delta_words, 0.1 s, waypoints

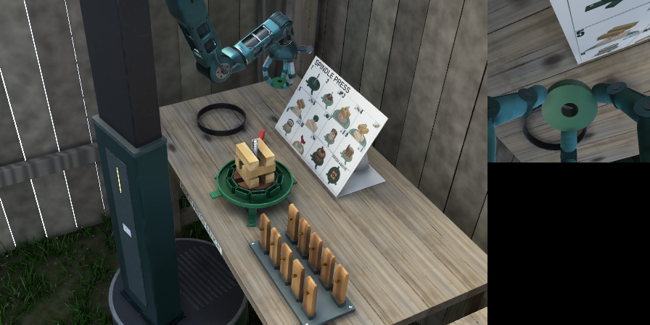R 134 1115 1845, -7 100 -5, -42 -8 -90, 52, tips 0 -33 152, 31 18 154, -30 17 154. Base. Camera 1302, 0 63 78, 100 -1 0

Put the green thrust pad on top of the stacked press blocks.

R left 33 up 32 near 182 tipaway 3 cw 9 tipleft 5 close 14t500507498i492496498m508496498 B500500500
